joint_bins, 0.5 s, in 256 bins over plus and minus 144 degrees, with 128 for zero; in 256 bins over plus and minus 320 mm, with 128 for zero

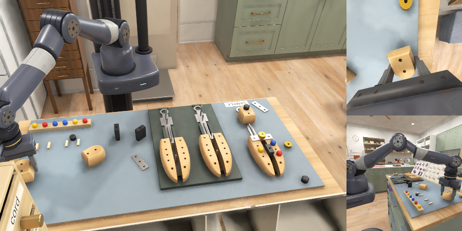R joints 37 69 35 0 76 -40, 578 -391 44, 0 0 -100, 5 -100 0, 55. Torso joints 541. Base. Camera 1285 -153 766, -72 25 -64, 32 95 1

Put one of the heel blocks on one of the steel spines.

122 113 149 128 123 136 114 128 128 128 128
